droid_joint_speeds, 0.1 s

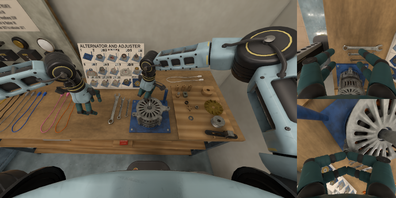R joints 107 9 -120 83 -69 62 94, 490 11 110, 4 7 -100, -88 48 0, 0, tips 19 -8 109, 19 8 109, -19 5 107, -19 -5 108. L joints 108 73 -108 128 -86 86 54, 379 260 164, 1 0 -100, 100 0 1, 55, tips 19 35 132, 19 -36 131, -19 -35 131, -19 35 131. Torso joints 739. Base. Head 0 54. Camera 126 2 577, 58 0 -81, 0 -100 0

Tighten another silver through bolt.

[0.03, -0.02, -0.04, 0.00, 0.01, -0.02, 0.33, 1.00, 0.000, 0.009, 0.000, 0.000, 0.000, -0.010, 0.000, 0.000, 0.000, 0.000, 0.010, -0.010, 0.00, 0.00, 0.00, 0.00, 0.00, 0.00, 0.00, 0.51, 0.000, 0.000, 0.000, 0.000, 0.000, 0.000, 0.000, 0.000, 0.000, 0.000, 0.000, 0.000, 0.000, 0.000, 0.000, 0.00, 0.00, 0.00]
